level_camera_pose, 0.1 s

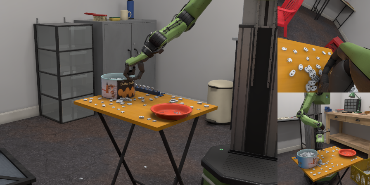R -27 348 1626, -9 100 1, -98 -8 -18, 0, tips 18 40 106, 19 53 107, 7 45 66, -10 42 59. Base. Camera 444, 0 24 97, 100 -1 0
R493587656491600501402492482000t500500500i500500500m500500500r500500500 B500500500

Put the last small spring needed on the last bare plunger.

R493588656487599500406488468000t500501499i500498499
